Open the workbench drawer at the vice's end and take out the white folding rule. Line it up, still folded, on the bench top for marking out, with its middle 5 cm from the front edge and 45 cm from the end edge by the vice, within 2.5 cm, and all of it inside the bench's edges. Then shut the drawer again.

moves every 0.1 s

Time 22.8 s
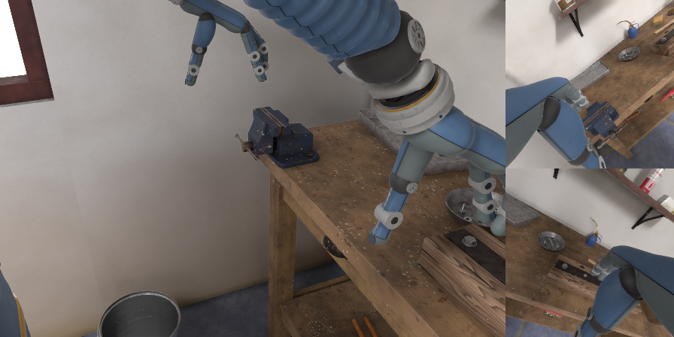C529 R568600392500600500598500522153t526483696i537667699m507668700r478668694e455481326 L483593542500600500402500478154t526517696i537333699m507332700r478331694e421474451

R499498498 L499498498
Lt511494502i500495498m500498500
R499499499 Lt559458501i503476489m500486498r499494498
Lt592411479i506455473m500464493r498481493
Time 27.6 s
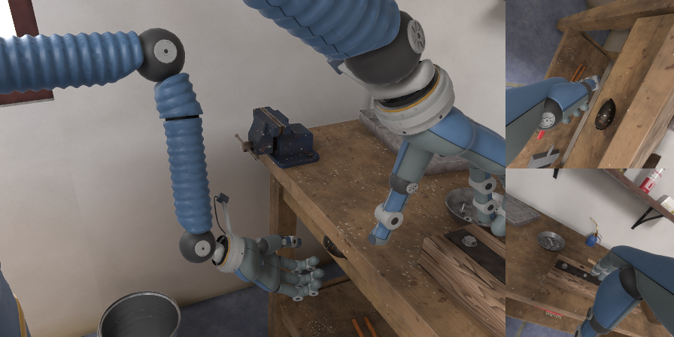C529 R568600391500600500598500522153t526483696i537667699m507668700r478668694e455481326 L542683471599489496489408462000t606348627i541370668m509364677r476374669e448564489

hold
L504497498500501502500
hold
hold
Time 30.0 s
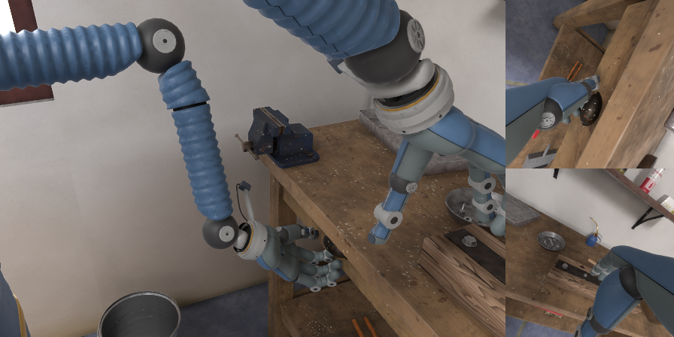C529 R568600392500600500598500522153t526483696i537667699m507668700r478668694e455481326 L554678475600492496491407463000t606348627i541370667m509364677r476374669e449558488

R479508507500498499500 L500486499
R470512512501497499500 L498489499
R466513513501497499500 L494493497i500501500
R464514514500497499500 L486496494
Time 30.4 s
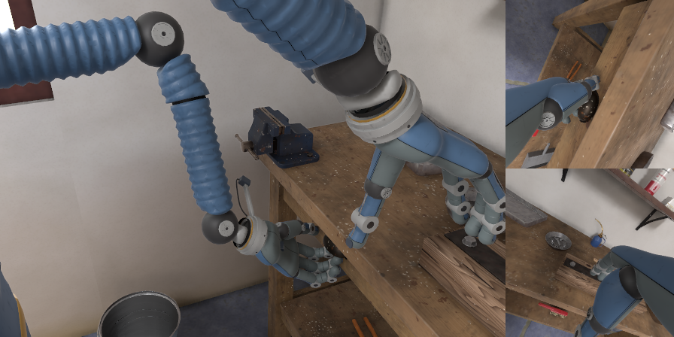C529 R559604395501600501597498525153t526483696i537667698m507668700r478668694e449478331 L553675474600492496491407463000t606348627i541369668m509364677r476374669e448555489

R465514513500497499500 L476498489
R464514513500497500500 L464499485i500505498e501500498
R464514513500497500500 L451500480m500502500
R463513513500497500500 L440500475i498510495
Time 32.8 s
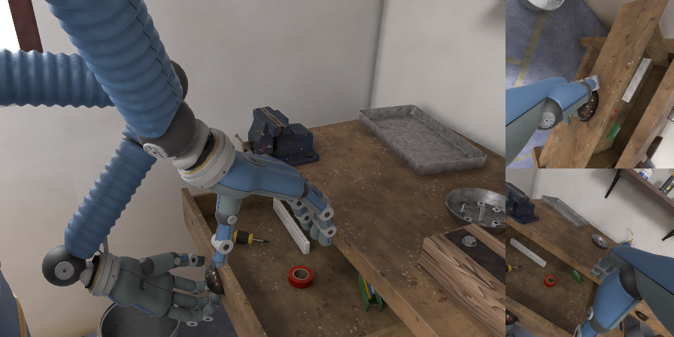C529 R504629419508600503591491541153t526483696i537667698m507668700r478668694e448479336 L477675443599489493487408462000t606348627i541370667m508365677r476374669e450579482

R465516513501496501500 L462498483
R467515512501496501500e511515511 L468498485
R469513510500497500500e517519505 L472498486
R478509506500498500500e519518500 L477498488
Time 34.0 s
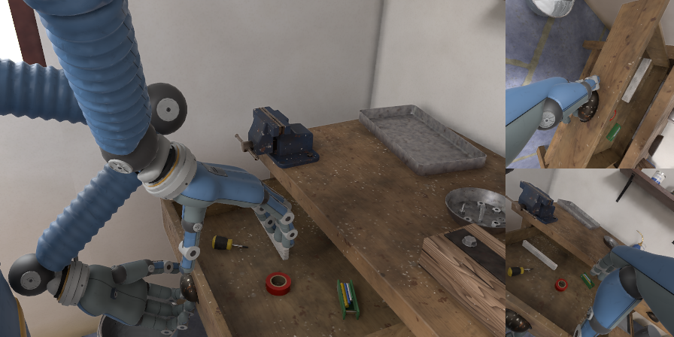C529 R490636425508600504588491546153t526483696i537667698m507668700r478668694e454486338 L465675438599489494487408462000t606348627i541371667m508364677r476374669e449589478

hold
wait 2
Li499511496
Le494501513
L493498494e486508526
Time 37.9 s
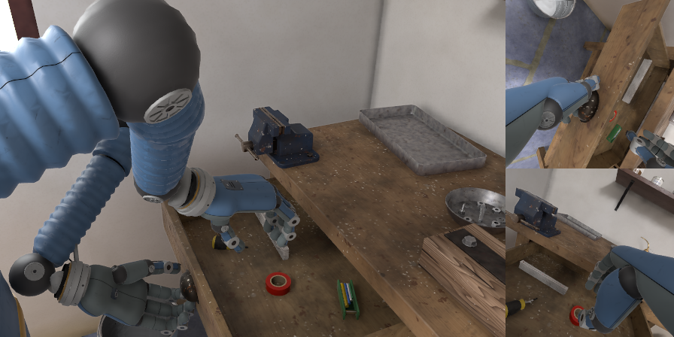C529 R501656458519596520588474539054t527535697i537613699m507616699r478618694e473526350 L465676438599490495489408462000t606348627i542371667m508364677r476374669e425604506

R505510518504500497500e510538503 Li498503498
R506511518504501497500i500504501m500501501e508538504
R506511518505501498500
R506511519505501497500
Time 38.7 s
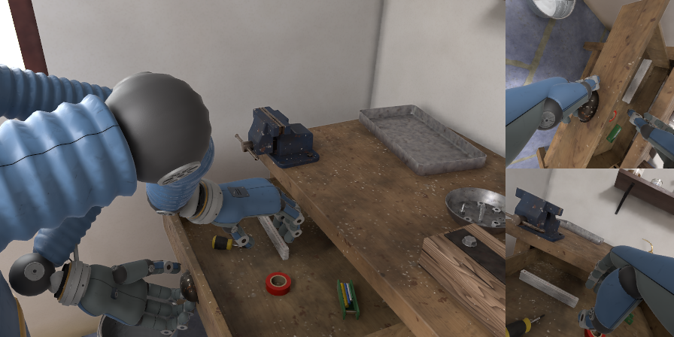C529 R506666473525593528587466535057t527534698i537617700m507616700r478618694e474546357 L465676438599490495489408462000t606348627i541371667m508364677r476374669e425604506

R506511518504501498500e501540504
R507511518505501497500e496536510
R506510518505501497500
R505510519505500497500
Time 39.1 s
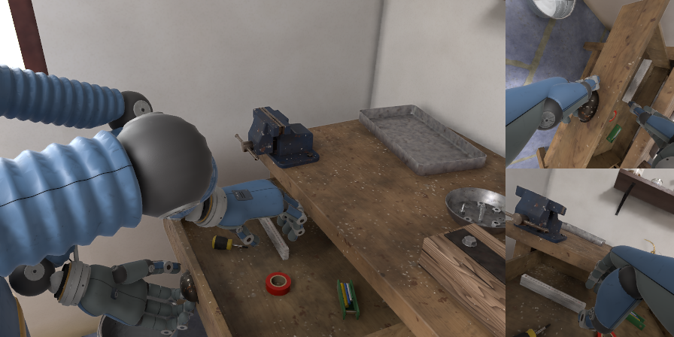C529 R509671480527591531587463532057t527534698i537617700m507616700r478618694e473557359 L465676438599490495489408462000t606348627i541371668m508364677r476374669e425604506

R506510519504500497500
R506511518504501497500 Li499503499
R505509516504501497500
R502505510
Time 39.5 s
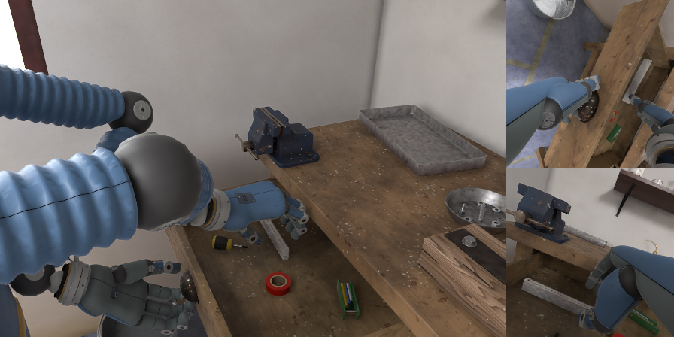C529 R511675488530589535586459530057t527534698i537617700m507616700r478618694e469565364 L465676438599490495489408462000t606348627i541371668m508364677r476374669e425604506

Li499502498
R500497499
hold
hold
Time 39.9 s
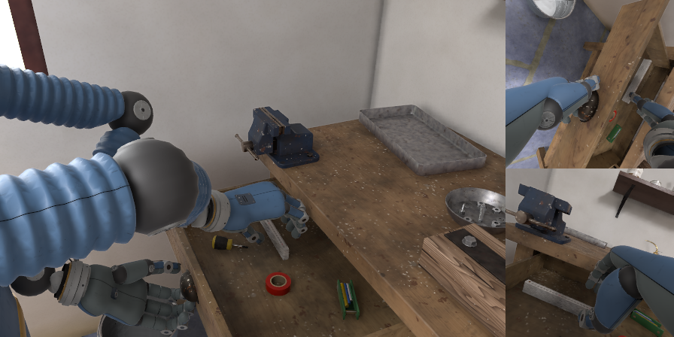C529 R512675489531588536586458529057t527534698i537617700m507616700r478618694e468567365 L465675438599490495489408462000t606348627i541370667m508364677r476374669e425604506

hold
hold
R501503501t500504501i500495500m500495500r500495500
R503508503e495520505 Li500503499
R504512505500501500500t500505500i500495500m500495500r500495500e494528503
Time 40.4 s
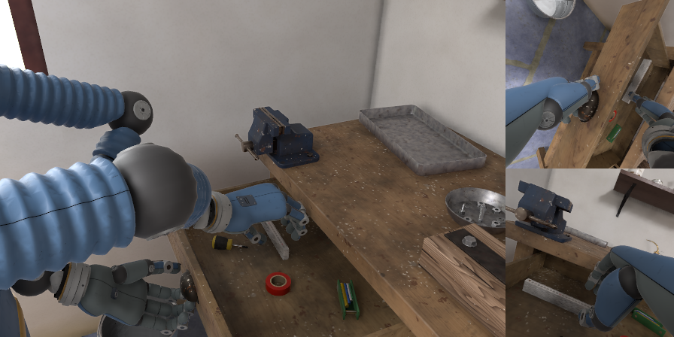C529 R513678490531588535586458529049t527537698i537612700m507612700r478613694e468569365 L465676438599490495489408462000t606348627i541370667m508364677r476374669e425604506

R504512506t500505500i500495500m500495500r500495500e494531501
R504512506t500505500i500495500m500495500r500495500e493532502 Li499503499
R504512506t500504500i500495500m500495500r500495500e492532503
R504512506501501500500t499505500i500495500m500495500r500495500e491533501
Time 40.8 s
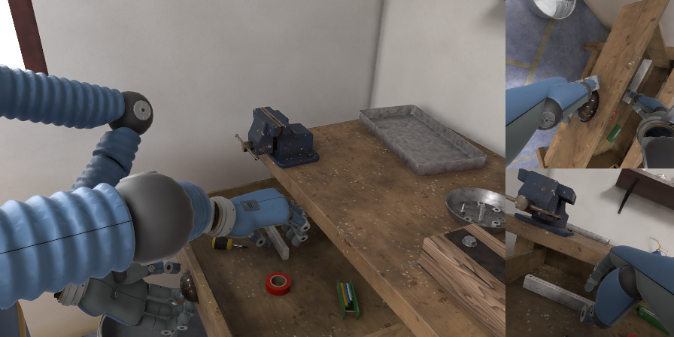C529 R515683493531589535586459529038t527542698i537606700m507606700r478607694e466578365 L465676438599490495489408462000t606348627i542370667m508364677r476374669e425604506

R504510505t499505500i500495500m500495500r500495500e491532501
R502507502t500505500i500494500m500495500r500495500e492524502 Li498503499
Rt500505500i500494500m500495500r500495500e495515501
R499500499t500505500i500494500m500495500r500495500
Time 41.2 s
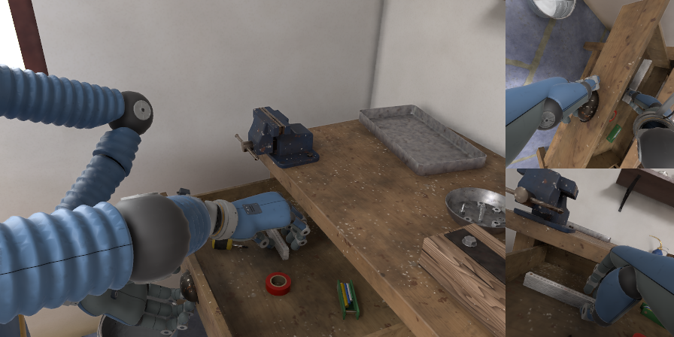C529 R516686494531588535587458528025t527549698i537599700m507600700r478601694e465585365 L465676438599490495489408462000t606348627i541370667m508364677r476374669e425604506

R499500498501500499500t500505500i500494500m500495500r500495500
R499500499t500505500i500494500m500494500r500495500
R499500499t500505500i500494500m500494500r500495500
R499500499t500500499i500499500m500494500r500495500
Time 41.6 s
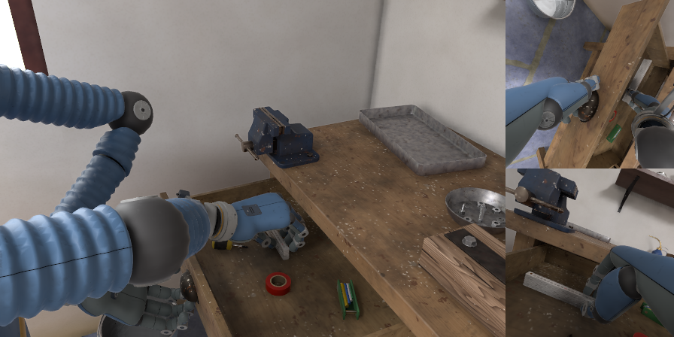C529 R516687494532588535586458528016t527552699i537594701m507593700r478594694e465586365 L465676438599490495489408462000t606348627i541370668m508364677r476374669e425604506

Rt500504499i500496499m500499499r500492500
R499501499t501511497i500493497m500498498r500494500
Rt501518495i500490496m500497497r500498499
Rt501520494i500489496m500496498r500496498
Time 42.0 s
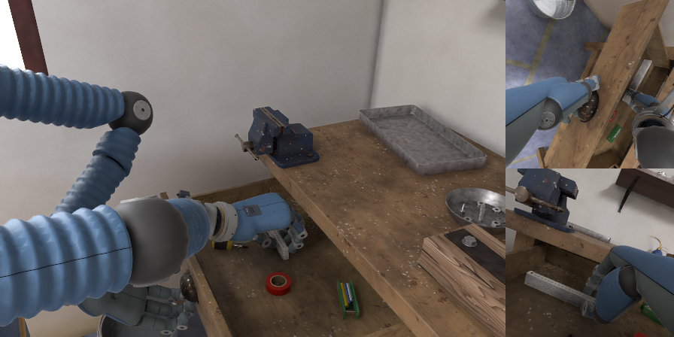C529 R516687494532588535586458528013t527553698i537593700m507592699r478591694e464586365 L465676438599490495489408462000t606348627i541370668m508364677r476374669e425604506

Rr500497499
Rt501518495r500498499
hold
Rr500497499
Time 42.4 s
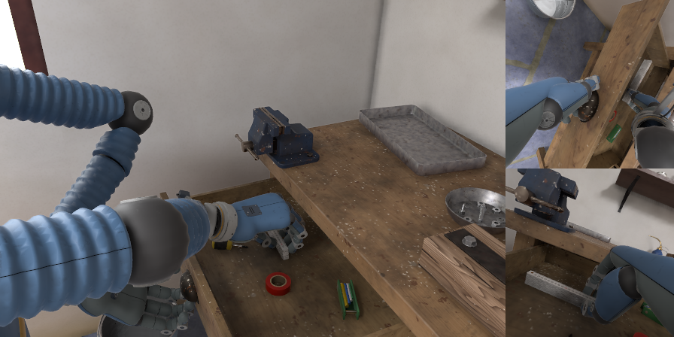C529 R516687494532588535586458528013t527554698i537593700m507592699r478591694e464586365 L465676438599490495489408462000t606348627i541370668m508364677r476374669e425604506

R498498498
R492491495502500500500
R487482492503500501500
R488471485502500502500 Li499503499
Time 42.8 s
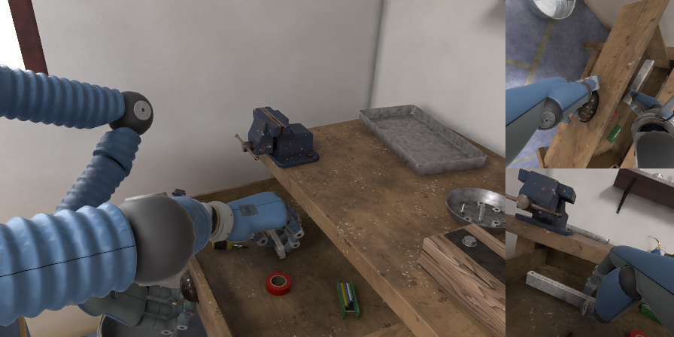C529 R513684493531587538586457527013t527553698i537593699m507591698r478589694e466584363 L465676438599490495489408462000t606348627i541371668m508364677r476374669e425604506

R495464479501499503500e522473479
R505458472500498505500e528466469
R513455465499497507500e531460461
R519452461498497508500e530456457
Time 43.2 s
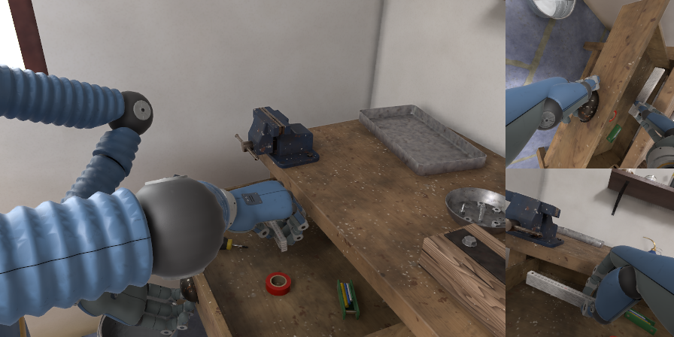C529 R515669482526589538588462528013t527553698i537592699m507591698r478589694e477572352 L465676438599490495489408462000t606348627i541371668m508364677r476374669e425604506

R520451459497496508500e527454454
R521450460497496508500 Li500503498
R521449459497496508500
R522449460497496508500
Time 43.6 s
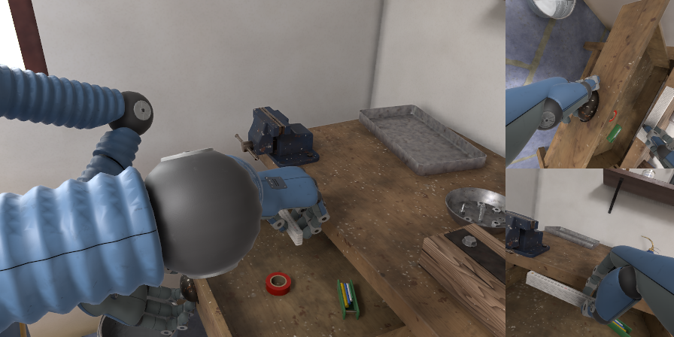C529 R522652468516592536590471534013t527553698i537592699m507591698r478589694e486554334 L465676438599490495489408462000t606348627i542371667m508364677r476374669e425604506

R525451461497496507500t501519494m500499500r501498499
R535459470497497507500 Li499503499
R547469481498497507500
R556482496498498506500 Li498503499
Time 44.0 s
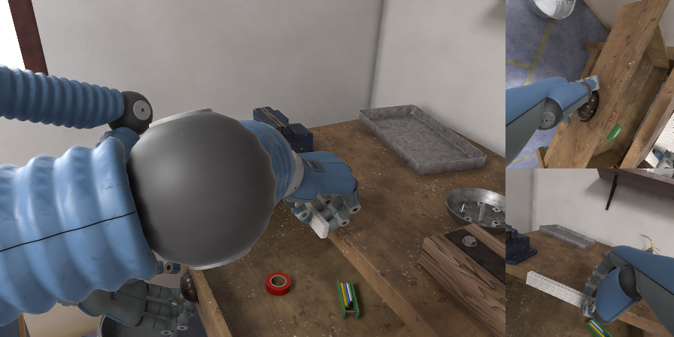C529 R535640458506594533590481539013t527553698i537593699m507591699r478589693e488540321 L465676438599490495488408462000t606348627i542370667m508364677r476374669e425604507

R559491505499498504500
R554497510500499502500e496517525
R546499510501500500500e497525524
R536502507
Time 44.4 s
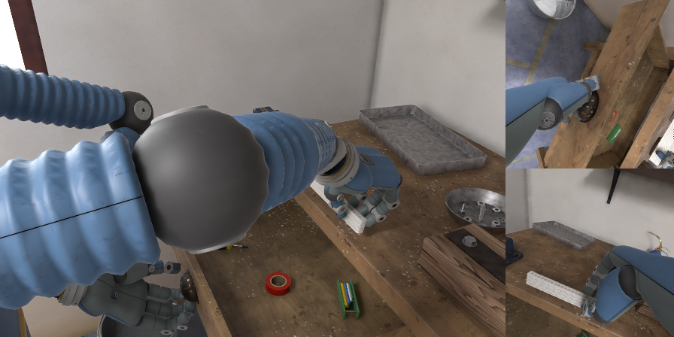C529 R554640462499595531590487542013t527553698i537593699m507591699r478589693e487542328 L465676438599490495489408462000t606348627i541371667m508364677r476374669e425604507

R526504506
R515503504
hold
hold
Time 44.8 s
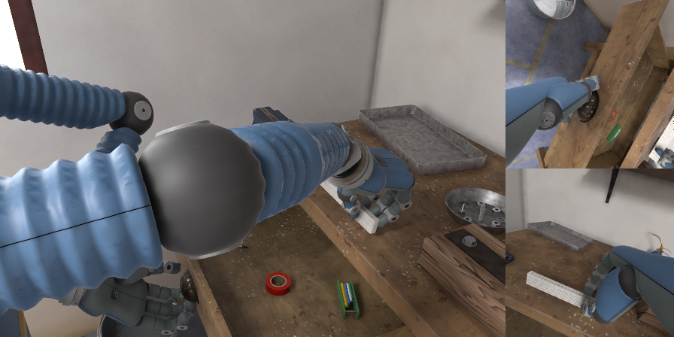C529 R560642464501595532590485541013t527553698i537593699m507591699r478589693e486547332 L465676438599490495489408462000t606348627i541371667m508364677r476374669e425604506

hold
hold
R498500498501500498500
R497501498501500496500
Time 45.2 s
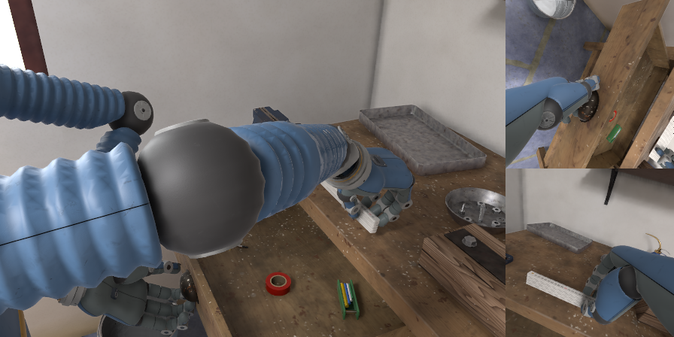C529 R560642464503594533590483540013t527553698i537593699m507591699r478589693e486546332 L465676438599490495489408462000t606348627i541371668m508364677r476374669e425604506

R496502497501500495500
R496501497502500495500 Li500502499
R496501497502500496500
R496502497502500496500
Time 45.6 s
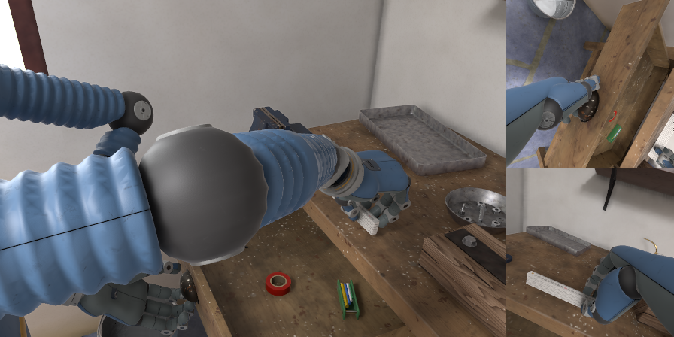C529 R560643463509593535589477540013t527553698i537593699m507591699r478589693e487547330 L465676438599490495489408462000t606348627i541370668m508364677r476374669e425604506

R495502497501500496500 Li499503498
R496502497501500495500
R496502498502500495500
R497502497502500496500
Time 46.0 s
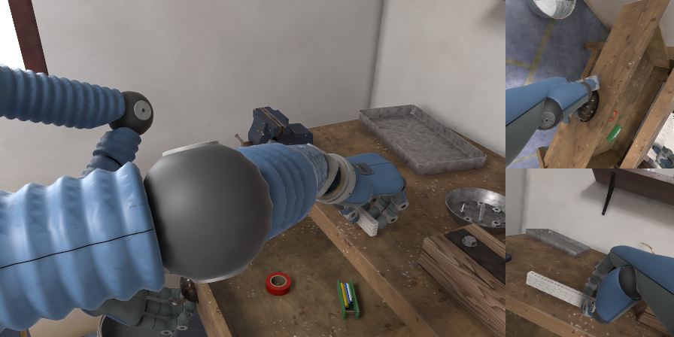C529 R559644463516592536587470539013t527553698i537593699m507591699r478589693e488549328 L465676438599490495489408462000t606348627i541371667m508364677r476374669e425604506

R496503497502500496500
R497502497502500496500
R496502498501500496500
R497503498
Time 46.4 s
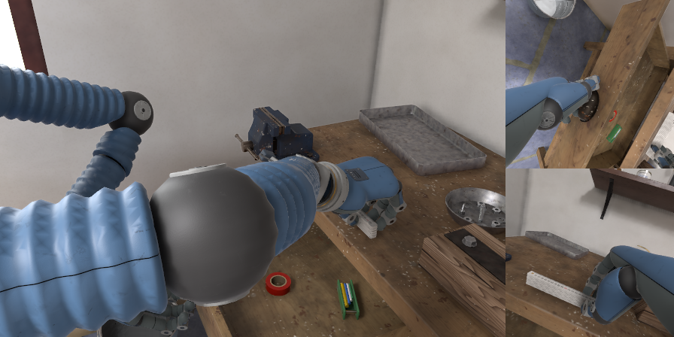C529 R559645463521590538585464538013t527553698i537593699m507591699r478589693e489553326 L465676438599490495489408462000t606348627i541371667m508364677r476374669e425604507

R498504498 Li498503499
R499503498501499500500
R499501498
R499499498
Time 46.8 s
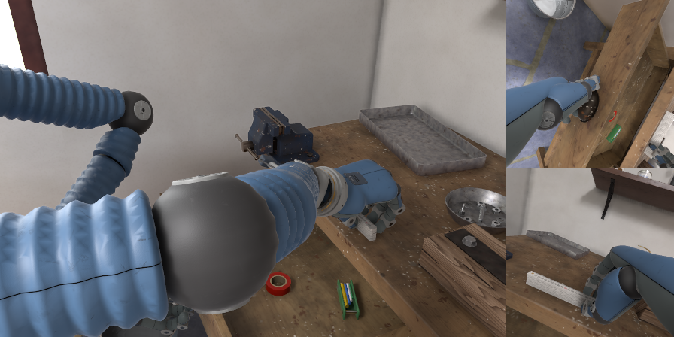C529 R559647463521590538585464539013t527553698i537593699m507591699r478589693e489555325 L465676438599490495489408462000t606348627i541371667m508364677r476374669e425604507

hold
hold
Rt500510498i500495499m500499500r500499500 L497499497
Rt500499500i500499500m500499500r500499500
Rt500498500i500501500m500502500r500502500 L498499497
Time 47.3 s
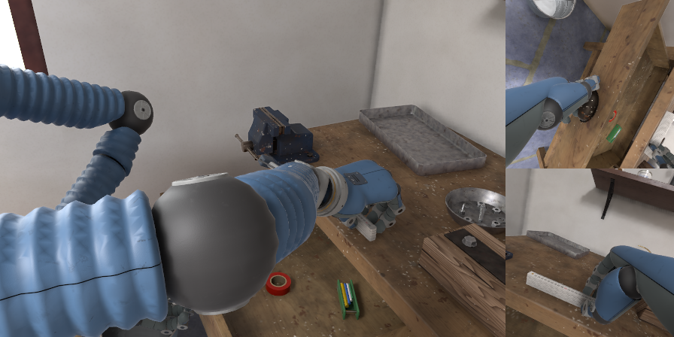C529 R559647463521590538585464539013t527553698i537593700m507592699r478589694e489555325 L465676438599490495489408462000t606348627i540371667m508364677r476374669e425604507

Rt500498500i500503500m500503500r500503500 L499500497i500502499
Rt500497500i500504500m500505500r500505500 L500500498
R499497499t500493499i500509499m500509500r500512500 L500499498
R499496499t500486499i500515499m500516500r500517500 L501499499
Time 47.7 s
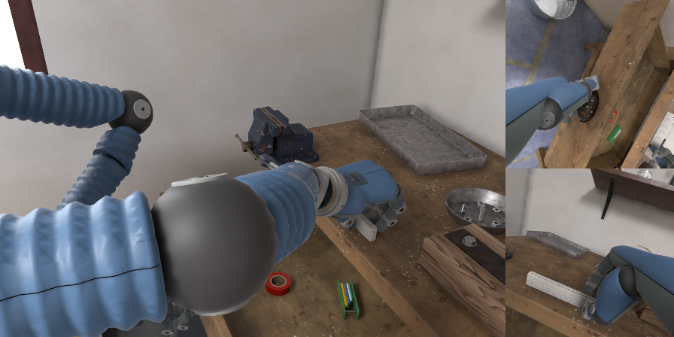C529 R559647463521590539585464539024t527548698i537598700m507597699r478596693e489555325 L466676438599491495490408462000t606348627i541372667m508364677r476374669e424603507

R499495499t500480500i500521500m500516500r500522500 L504499500
R499495498t500477501i500525501m500523501r500524500 L512499503
R499493498t500473500i500526501m500525501r500528500 L522498507i500499501
R497487496t500468499i500524500m500521501r500521501 L535498513m500499502
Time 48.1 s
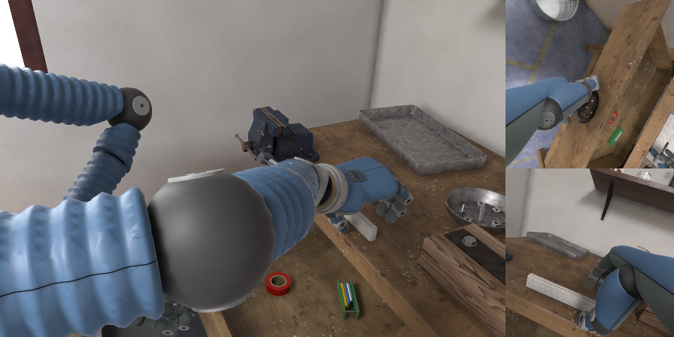C529 R558645463521590539585464539076t527524698i537628700m507624700r478626694e489554325 L467677439600494496493407463000t606348627i540375664m508367675r476374669e424602508

R496480494t500471498m500519500r500517500 L549497518i501496503m501497503
R496473492t500491499 L560497522i501495504m501496503
R495471490t500504500 L565497524i501493504m501495503
R492472486 L567497526i501492504m501494503
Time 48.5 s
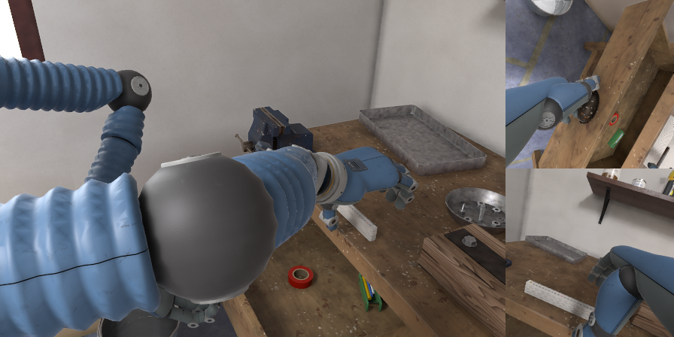C529 R558638461521590539585463538116t527501697i537642700m507642700r478643694e489548322 L481677445600495498494407464000t606348627i541376665m508368676r476374669e424592513

R488474480t500504501 L567498526i501491505m500493504
R484476474 L566498526i501490505
R482477471 L566498526i501489505m500492503
R482478469 L566498526i500488504
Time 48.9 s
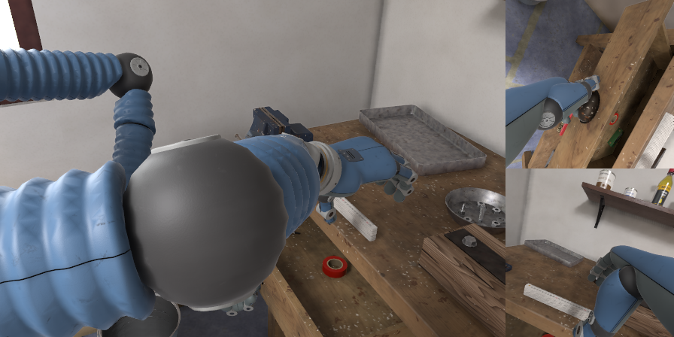C529 R553628452522589539585463538111t527506698i537643700m507643700r478643694e490540312 L505677454600494497493407464000t606348627i541375667m509366678r476374669e425583515

R482479468 L566498527i500488504m500493502
R482480468 L564499526i500488504
R483480469 L560499525i501488504
R484482472 L553499522
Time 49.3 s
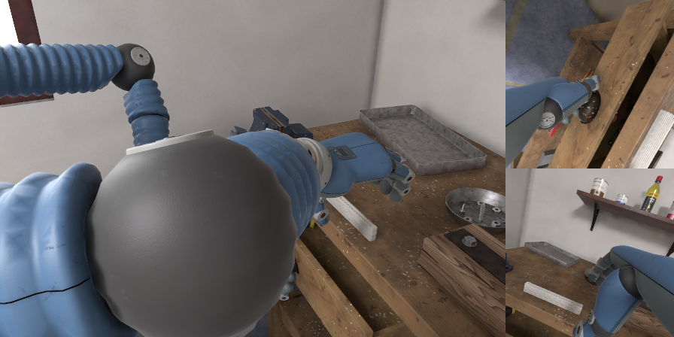C529 R547621441522589539585462538110t527506698i537643700m507643700r478643694e490533299 L526677463600494497493407464000t606348627i541371668m508363678r476374669e428578514

R486485476 L546498520
R490490485 L540499517m500498501
L535502516
L533504515m500499501
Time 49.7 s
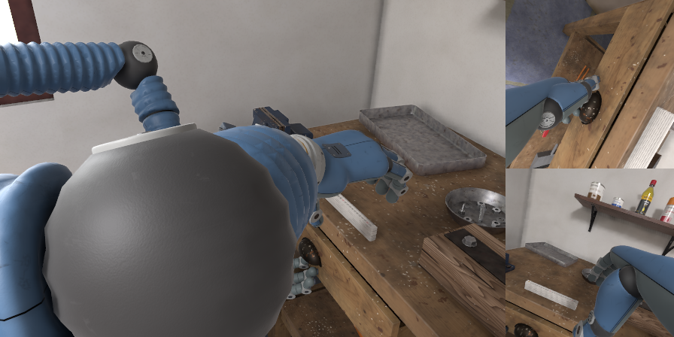C529 R543617435521589539585463538110t527506698i537643700m507643700r478643694e489529293 L539678468600494497493407464000t606348627i541370668m508362678r476374669e430576513

L532504514m500499500
L530503513m501500500
L527502511
L522502509
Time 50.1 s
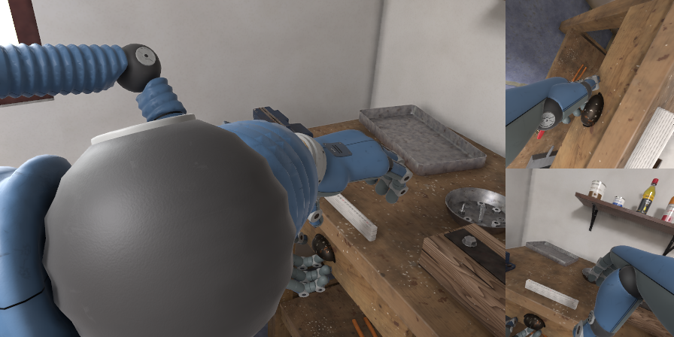C529 R543617435521590539585464539110t527506698i537643700m507643700r478643694e489529293 L547681472600494498494407464000t606348627i541370668m509363678r476374669e432577510

L519501508m499500500
L518500508i501491503
L518499508m499501499e505505493
Re500499505 L518499508e505506493
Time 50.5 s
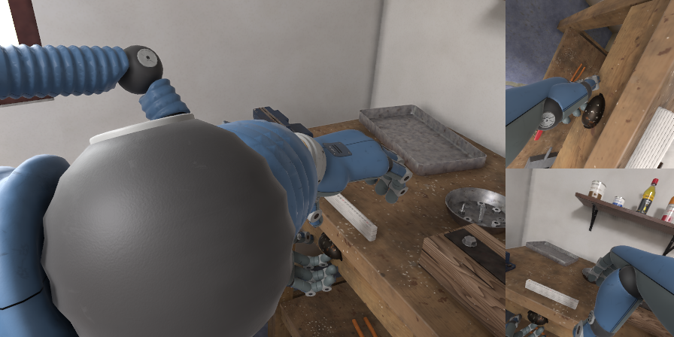C529 R543617435521590539585464539110t527506698i537643700m507643700r478643694e489529293 L552682474600495498494407463000t606348627i541371667m508363678r476374669e433578508

R500499498 L517499507
L514499506
L510498504
Li502490504
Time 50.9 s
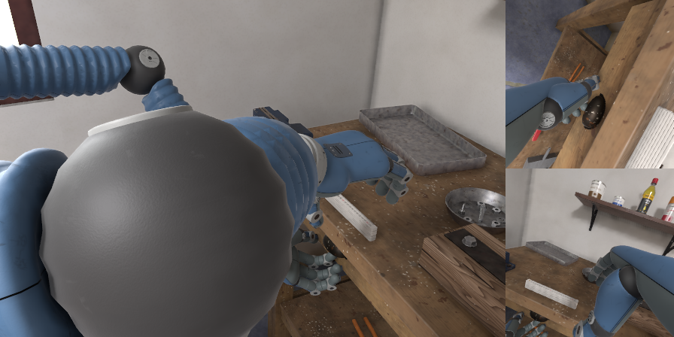C529 R543617435521590539585464539110t527506698i537643700m507643700r478643694e489528293 L554682475600495498494407463000t606348627i541371667m508364677r476374669e434577507

R499498499
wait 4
R500499499
hold
Li501489505
hold
R499498499
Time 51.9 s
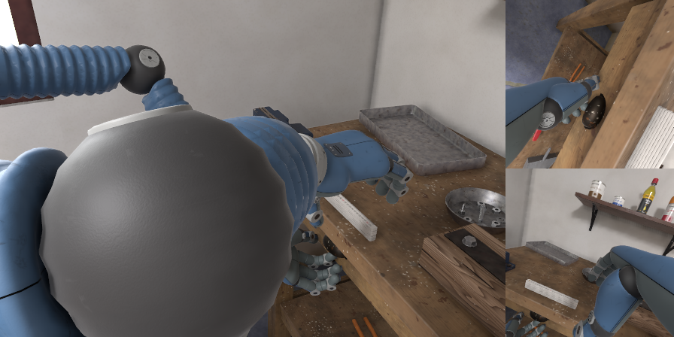C529 R543617435521590539585464539110t527506698i537643700m507643700r478643694e489528293 L554682475600495498495407463000t606348627i541371668m508364677r476374669e434577507

hold
L503497502
L494497498
L483498493
L471498488
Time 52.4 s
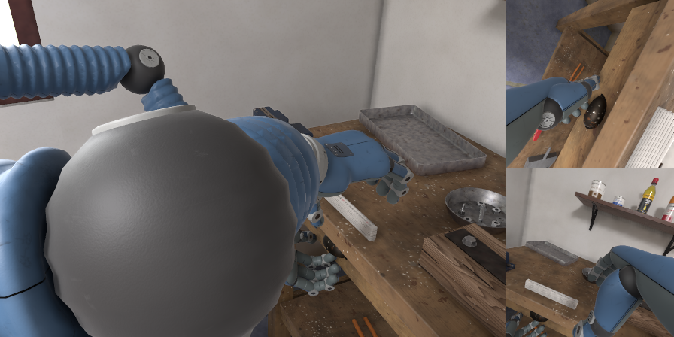C529 R544617435520590538585464539110t527506698i537643700m507643700r478643694e489528293 L552682474600494498493407463000t606348627i542362672m508364677r476374669e433578508

L461498483i500504498
L457498483i499509496
L458498482i499509496
R500499499 L460499483
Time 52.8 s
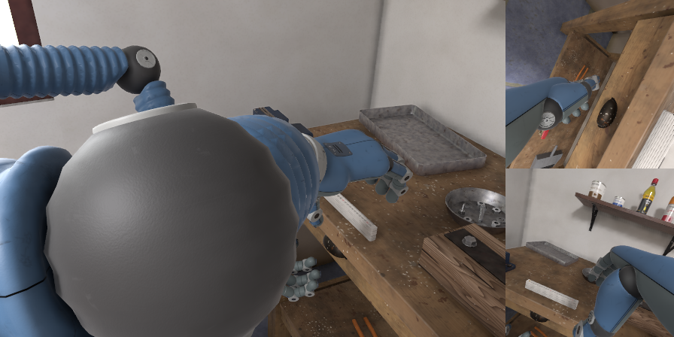C529 R543617435521590539585464539110t527506698i537643700m507643700r478643694e489527293 L538682468600493496492408463000t606348627i541369668m508364677r476374669e430579512

L465499485
R500499499 L471500488
L479500491
hold
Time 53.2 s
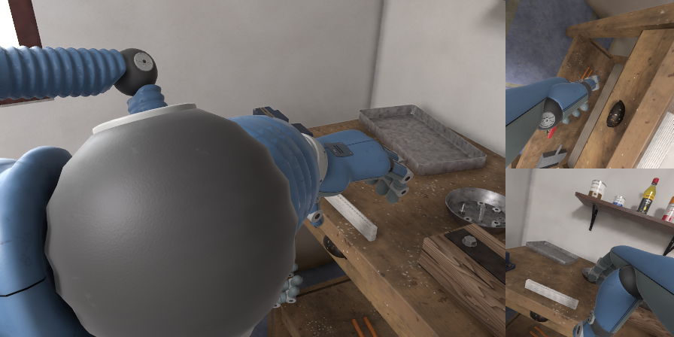C529 R544617435520590538585464539110t527506698i537643700m507643700r478643694e489527293 L527682464600492496491408463000t606348627i541370667m508364677r476374669e428581513

hold
hold
hold
L499498498
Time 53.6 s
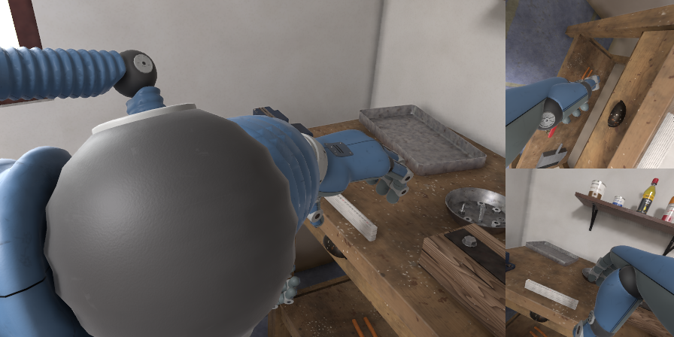C529 R544617435521590539585464539110t527506698i537643700m507643700r478643694e489527293 L526682463600491496491408463000t606348627i541370667m508364677r476374669e428582513

hold
hold
hold
hold
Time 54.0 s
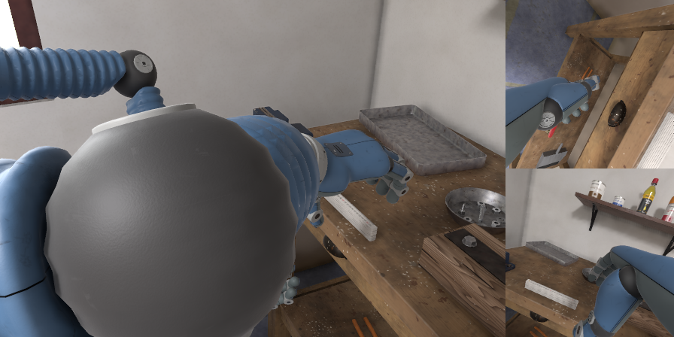C529 R544617435521590539585464539110t527506698i537643700m507643700r478643694e489527293 L526682463600491496490408463000t606348627i541370667m508364677r476374669e428582513

hold
hold
hold
hold
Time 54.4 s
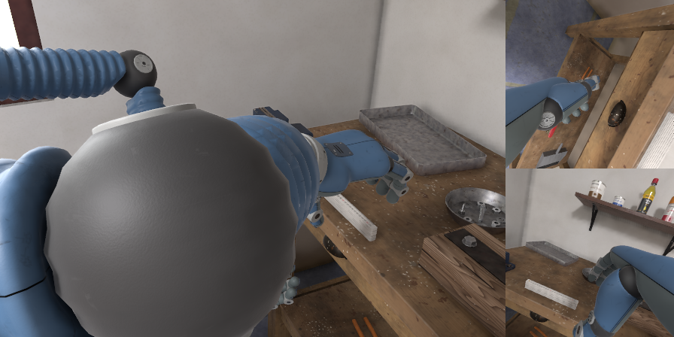C529 R544617435521590539585464539110t527506698i537643700m507643700r478643694e489527293 L526682463600491496490408463000t606348627i541370667m508364677r476374669e428582513

done
